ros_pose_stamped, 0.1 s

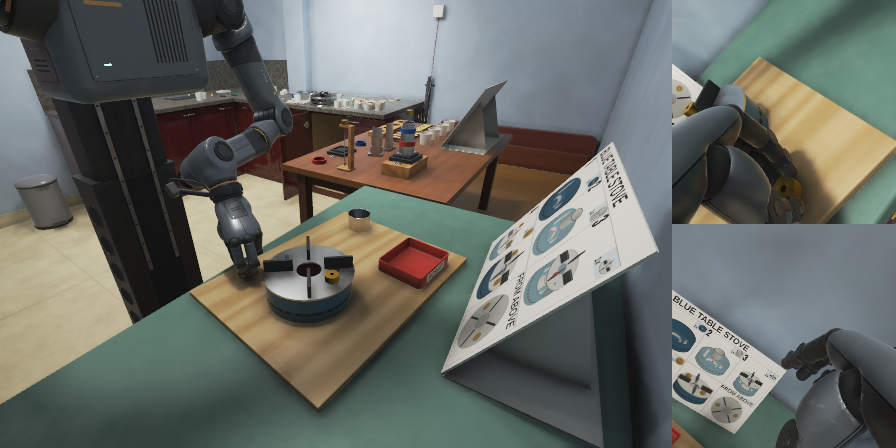R 598 69 558, 0 0 -100, 100 0 0, 96, tips 17 -13 122, 29 106 123, 6 107 125, -18 107 121. L 353 -41 32, 0 1 -100, -95 32 1, 15, tips 16 -31 123, 25 -62 124, 6 -63 124, -14 -42 56. Camera 823 -386 424, -50 73 -47, 83 56 -1
right_pose: {position: {x: 0.5983, y: 0.0691, z: 0.5576}, orientation: {x: -0.707, y: -0.707, z: 0.000, w: 0.000}}
right_gripper: {position: 0.0960}
right_thumb: {thumb_x: 0.0168, thumb_y: -0.0127, thumb_z: 0.1219}
right_index: {index_x: 0.0291, index_y: 0.1059, index_z: 0.1235}
right_middle: {middle_x: 0.0056, middle_y: 0.1070, middle_z: 0.1246}
right_ring: {ring_x: -0.0180, ring_y: 0.1068, ring_z: 0.1211}
left_pose: {position: {x: 0.3533, y: -0.0406, z: 0.0323}, orientation: {x: -0.583, y: 0.813, z: 0.005, w: 0.001}}
left_gripper: {position: 0.0154}
left_thumb: {thumb_x: 0.0162, thumb_y: -0.0306, thumb_z: 0.1229}
left_index: {index_x: 0.0248, index_y: -0.0617, index_z: 0.1242}
left_middle: {middle_x: 0.0056, middle_y: -0.0634, middle_z: 0.1243}
left_ring: {ring_x: -0.0135, ring_y: -0.0423, ring_z: 0.0564}

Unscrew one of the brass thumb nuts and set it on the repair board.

right_pose: {position: {x: 0.5982, y: 0.0690, z: 0.5576}, orientation: {x: -0.707, y: -0.707, z: 0.000, w: 0.000}}
left_pose: {position: {x: 0.3532, y: -0.0405, z: 0.0320}, orientation: {x: -0.583, y: 0.812, z: 0.004, w: 0.000}}
left_gripper: {position: 0.0023}
left_thumb: {thumb_x: 0.0162, thumb_y: -0.0296, thumb_z: 0.1229}
left_index: {index_x: 0.0248, index_y: -0.0627, index_z: 0.1242}
left_middle: {middle_x: 0.0056, middle_y: -0.0644, middle_z: 0.1243}
left_ring: {ring_x: -0.0135, ring_y: -0.0413, ring_z: 0.0564}
